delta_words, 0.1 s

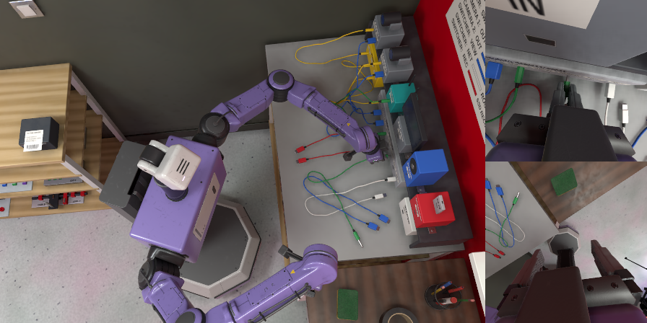R 111 1220 129, 0 100 0, -31 0 -95, 94. L 414 1490 577, 52 86 4, 8 0 -100, 11. Base. Camera 1528, -6 93 36, 100 7 0

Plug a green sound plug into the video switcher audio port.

R right 0 L right 9 away 2 tipaway 0 close 9 B500500500
